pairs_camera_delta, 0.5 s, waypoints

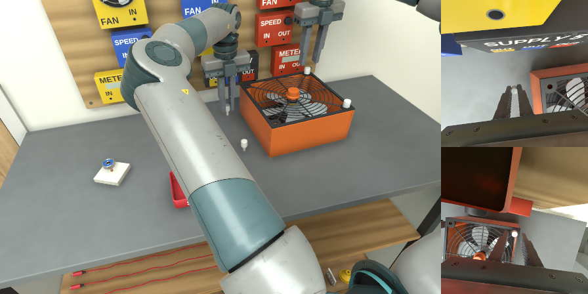R 274 -271 889, 3 71 71, 95 -23 19, 35. L 21 -126 887, 5 75 66, 96 -22 19, 16. Base. Camera 546, -5 -75 -66

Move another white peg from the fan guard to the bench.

R: position x=+0 y=+0 z=+0 | L: position x=+1 y=+16 z=+14 grip=-16 | base forward=+0 left=+0 turn_left=+0.0
